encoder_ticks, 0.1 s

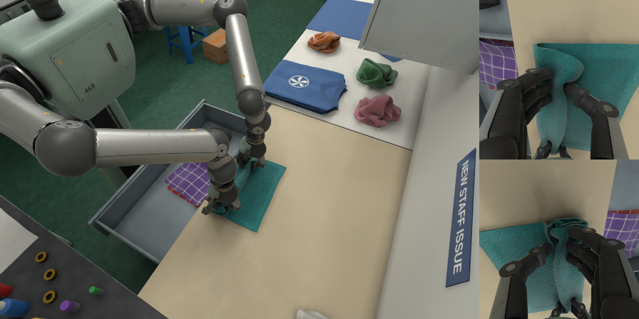R joints 100 9 -124 77 -61 21 -21, 574 -67 819, -8 3 -100, -100 1 8, 19, tips 0 -19 145, 23 22 147, 0 18 146, -23 17 147. L joints 99 15 -123 78 -64 21 -27, 569 117 816, -13 -1 -99, 99 0 -13, 18, tips 0 18 145, 23 -17 146, 0 -17 146, -23 -17 146. Torso joints 694. Base. Camera 832 -357 1592, -32 49 -81, 87 49 -4
3183,2155,642,2919,1354,2291,1807,19,0,-19,145,23,22,147,0,18,146,-23,17,147,3175,2220,650,2933,1315,2290,1741,18,0,18,145,23,-17,146,0,-17,146,-23,-17,146,694,0,0,2048

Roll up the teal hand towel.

3192,2186,652,2997,1378,2194,1850,23,0,-20,145,23,25,147,0,21,146,-23,20,147,3185,2259,662,3020,1346,2188,1790,25,0,21,145,23,-22,146,0,-22,146,-23,-21,147,694,0,0,2048
